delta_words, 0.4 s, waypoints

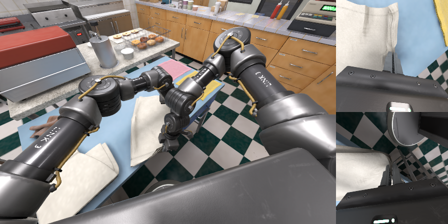R -18 546 203, -24 96 -15, 26 -8 -96, 5. L 28 549 497, 19 92 34, 98 -18 -5, 2. Base. Head -14 52. Camera 1423, 0 78 62, 100 0 0

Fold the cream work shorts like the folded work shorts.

R right 0 tipaway 0 close 5 L down 2 tipnear 1 close 2 B500500500
